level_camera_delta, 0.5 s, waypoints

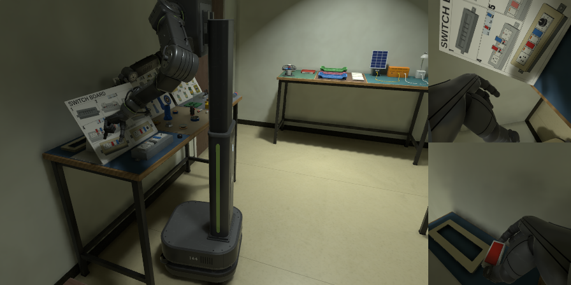R -570 418 1472, -1 82 -58, -99 8 14, 27, tips 13 11 104, 12 64 105, 5 38 53, -8 36 47, -18 35 43. L -406 430 1030, -20 86 -47, 92 0 -38, 43, tips 12 -1 104, 13 -77 105, 6 -37 62, -8 -34 55, -18 -33 50. Base. Camera 567, 0 40 92, 100 1 0

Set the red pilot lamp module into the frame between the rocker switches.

R678509556500510507485t501520497i503480496m500500500r500500500l500499501 L500500500500500500499t500500500i500500500m500500499r500500500l500499499 B500500500
